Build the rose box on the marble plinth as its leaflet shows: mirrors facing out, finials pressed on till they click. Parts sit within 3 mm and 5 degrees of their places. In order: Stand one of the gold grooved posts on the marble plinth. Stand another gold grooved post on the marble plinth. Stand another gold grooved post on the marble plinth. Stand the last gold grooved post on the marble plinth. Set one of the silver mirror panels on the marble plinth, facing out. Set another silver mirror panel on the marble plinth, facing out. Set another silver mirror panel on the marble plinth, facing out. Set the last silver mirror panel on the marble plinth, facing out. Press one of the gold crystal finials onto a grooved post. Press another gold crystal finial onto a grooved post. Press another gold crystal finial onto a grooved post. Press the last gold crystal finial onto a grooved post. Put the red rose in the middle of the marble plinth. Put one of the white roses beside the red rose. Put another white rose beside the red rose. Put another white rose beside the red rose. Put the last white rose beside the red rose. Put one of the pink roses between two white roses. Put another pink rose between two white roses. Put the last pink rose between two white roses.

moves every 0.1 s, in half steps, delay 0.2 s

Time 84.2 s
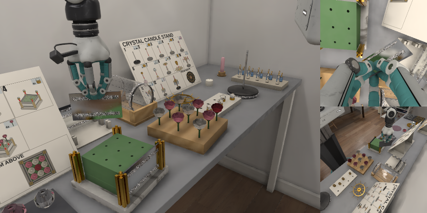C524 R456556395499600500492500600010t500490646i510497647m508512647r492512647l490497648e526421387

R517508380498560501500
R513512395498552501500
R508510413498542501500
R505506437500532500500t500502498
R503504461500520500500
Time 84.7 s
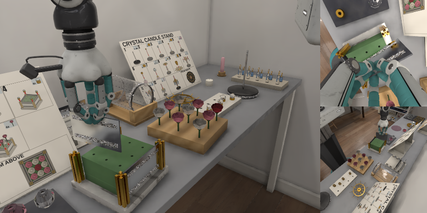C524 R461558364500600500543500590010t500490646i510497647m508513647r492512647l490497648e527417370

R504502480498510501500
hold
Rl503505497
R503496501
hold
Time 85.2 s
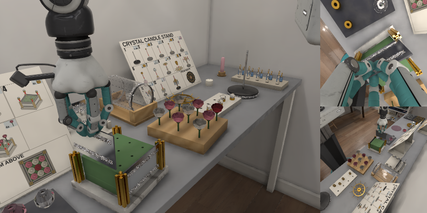C524 R461560356500600500555500584011t500489645i510497647m508513647r492512647l490497647e527419365

hold
hold
R503496501
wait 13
Ri497504497
hold
Rt500502499
hold
hold
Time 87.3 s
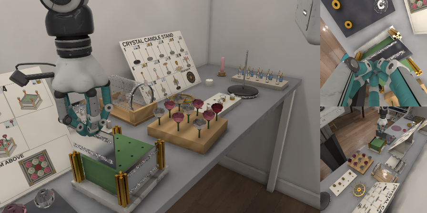C524 R461559356500600500555500584011t500490645i510497647m508513647r492512647l490497647e527418365

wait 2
R503508501503498496500
R504520498505498493500
R504522498
R502514499l503505498
R503506501
hold
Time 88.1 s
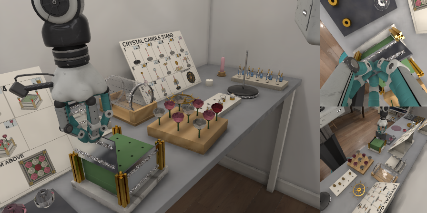C524 R461563355503600503554496584011t500490645i510497647m508513647r492512647l490497647e525422364

hold
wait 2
R503524501
R504550503
R504564503
R501560502l502505498
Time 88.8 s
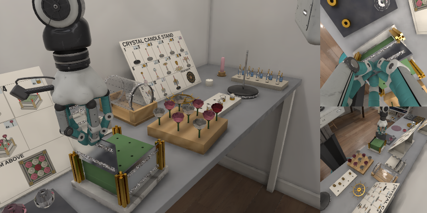C524 R461566355503600502554496584011t500490645i510497647m508513647r492512647l490497647e523424364

R503548501t500498500i501503499m499497499r501497498l498504499
R504530500t500491500i509500500m503502499r498502499l490501500
R504512500t500486500i514499500m505505500r495505499l485499500
R503502501t500489501i513498501m505505500r495505500
Ri509497500m504504500r495504500l491497500
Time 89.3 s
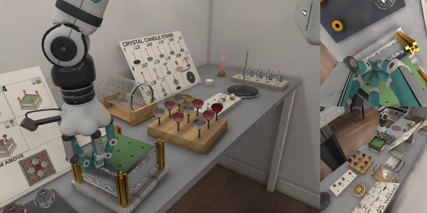C524 R461581356503600503554496584014t500487645i512497647m508513647r492513647l488497647e518434363

Rt500499501i502498500m502502500r498502500l498498500
hold
Rt500501500i498499500r501500500l502499500
Rm500499500
Rt500501500l502499500
R503494501
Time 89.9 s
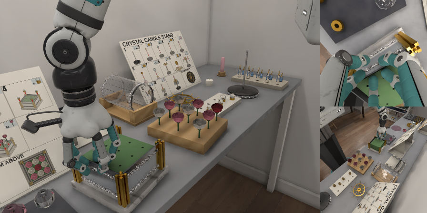C524 R461581356503600502554496584030t500476646i523494647m513518646r487518646l477494647e518435363

R503476501i499500500
R503456501
R503440501t500501500l501500499
R503436501i499499500
R503446501
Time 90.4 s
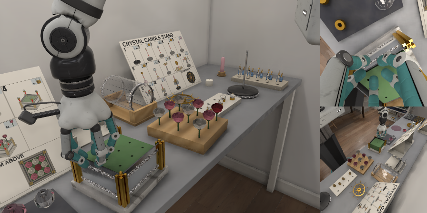C524 R461575356503600502554497584029t500477646i522494647m513518646r487518646l478494647e519431363

R503464501l500499500
R501482502
hold
R503498501
hold
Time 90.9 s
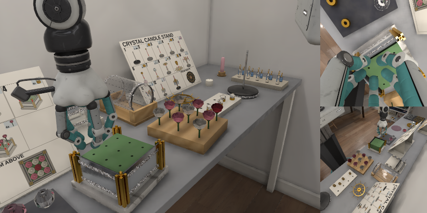C524 R461565356503600502554496584028t500478646i521493647m513518646r487518646l479493646e524423364

hold
B506496500
B516489500
B527481500
B535475500
B539472500
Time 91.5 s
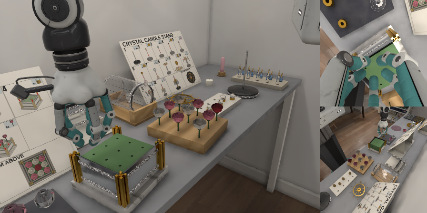C524 R459565359503600503554496584028t500478646i521493647m513518646r487518646l479493646e522423367

B539472500
B534475500
R504496496500498500500 B526481500
B515489500
hold
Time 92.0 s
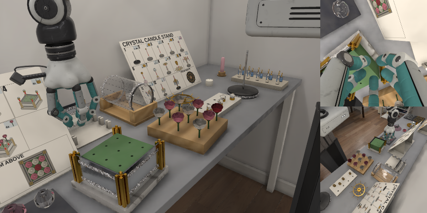C524 R446565381503600502554497584028t500478646i521493647m513518646r487518646l479493646e509423388

hold
hold
hold
hold
hold
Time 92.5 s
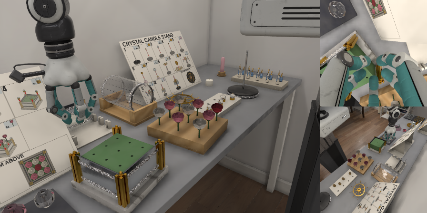C524 R445565383503600503553496585028t500478646i521493647m513518646r487518646l479493646e507423391

hold
hold
R505498529498484501500t500497500i502500500m501502500r498502500l498499500
R506500562497464504500
R506502593497446504500
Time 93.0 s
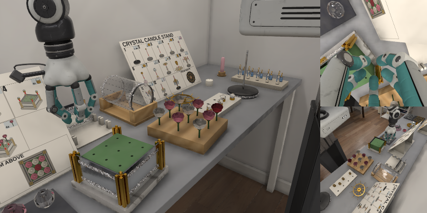C524 R445565384503600502552497585028t500478646i521493647m513518646r487518646l479493646e507423392

R503502610497434504500
R491506618496426502500
R477508616498422501500
R460508613500420500500
R443506611503418501500
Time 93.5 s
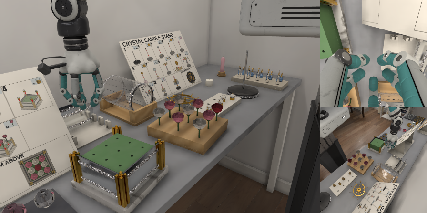C524 R444567411500600500497500600033t500475646i523493647m514519646r485520646l477492646e507423406

R434502597503422501500
R433498580500432500500
R445508561500448500500
R462524541501464502500
R481528520501482502500
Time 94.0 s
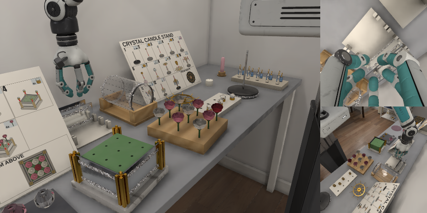C524 R427568436500600499434501575033t500475646i523493647m514519646r485520646l477492646e502435420

R495522507501494502500
R501512502
hold
hold
R504522498
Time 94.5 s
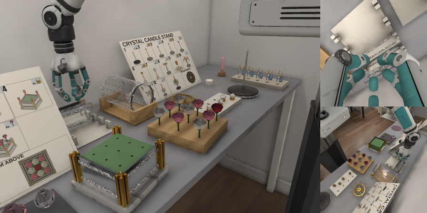C524 R423574441500600500425500567033t500475646i523493647m514519646r485520646l477492646e499445423

R503546496
R504548498
R503536501
R504524500
R504516500
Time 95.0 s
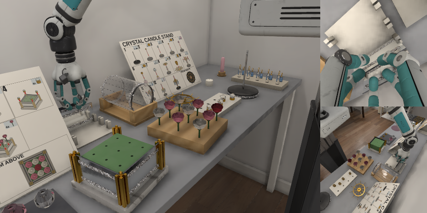C524 R423583440500600500426500567033t500475646i523493647m514519646r485520646l477492646e497451423

R503506501
hold
R503498501
Rt500501500i498500500m499499500r501499500l501501500
Rt500504500i495501500m497496500r503496500l504502500
hold
Rt500504500i495502500m497496500r503496500l504501500
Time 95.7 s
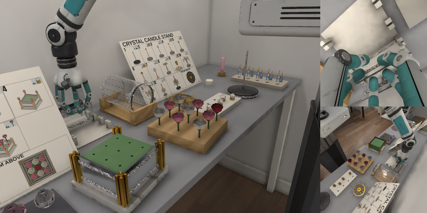C524 R423586440500600500426500567033t500475646i522493647m514519646r485520646l477492646e497454423

Rt500504500i495502500m497496500r503496500l504501500
Rt500504500i495502500m497496500r503496500l504501500
Rt500504500i495502500m497496500r503496500l504501500
Rt500504500i494502500m497496500r503496500l504502500
Rt500504500i494502499m499499499r503495499l504502500
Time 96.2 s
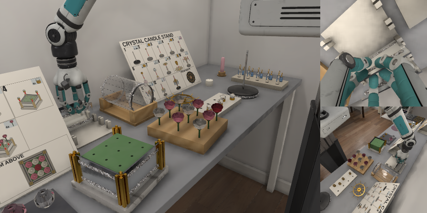C524 R423586440500600500426500567019t500482646i515495647m510514647r490514647l483494646e497454423

Rt500504500i493503499m500500499r501499499l505502500
Rt500505500i492503500l505502499
Rt500505500i492503501l506502499
Rt500505500i493503500l506502499
Rt500506500l506502500
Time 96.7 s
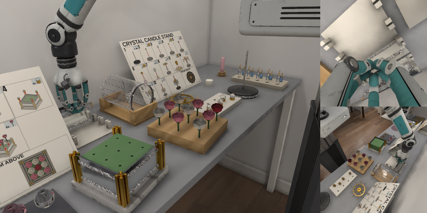C524 R423586440500600500426500567013t500487647i510496649m509513647r491513647l488496647e497454423

Rt500508499l508503502
Rt500505497i491503496m498496498r502495498l507502498
R503494501t500505495i489503495m497494497r503494497l507501494
R503474501l506501493
R501450502i490503495
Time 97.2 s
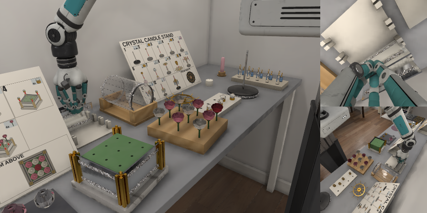C524 R423586440500600500426500567013t500490649i509498651m509514647r491514647l490498650e497454423

R501432502t500505497
R503428501
R503442501t500504497l506502497
R503462501
R503482501i492503496
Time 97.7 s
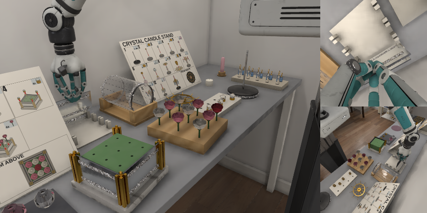C524 R423573440499600500426500567012t500490647i507498651m508513647r491513647l490497647e499444422

R503492501i492504496
Rl505502497
Rt500504498
hold
R513494491500490500500
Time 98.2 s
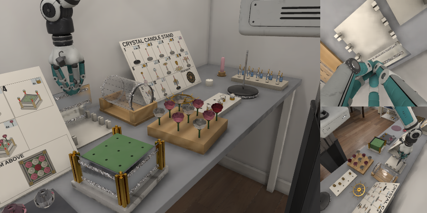C524 R423569440500600500426500567012t500489647i507498651m508513647r491513647l490497647e500441422

R533488472500472500500
R560480450500452500500i492504496
R584472430500434500500
R598468418500422500500
R602468414500418500500
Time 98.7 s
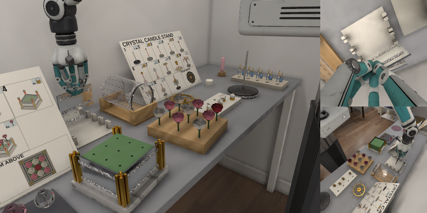C524 R430567434500600500414500551012t500489647i507498651m508513647r491513647l490497647e503433419

R604470413499416498500t500503497l505503497
R602472414499416498500i493505496
R602478414499416498500
R602488414499416498500
R595498422499422498500
